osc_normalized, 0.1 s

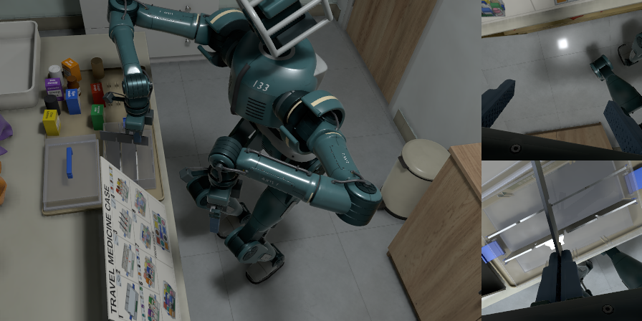R 414 -122 923, 4 -4 -100, -61 -79 1, 2. L 381 268 1022, 0 0 -100, -72 -69 0, 110. Base. Camera 783 780 2008, -42 -48 -77, -82 57 9

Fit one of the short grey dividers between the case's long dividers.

[0.021, 0.076, -0.003, -0.005, -0.007, 0.090, 1.00, 0.000, 0.000, 0.000, 0.000, 0.000, 0.000, -1.00, 0.000, 0.000, 0.000]
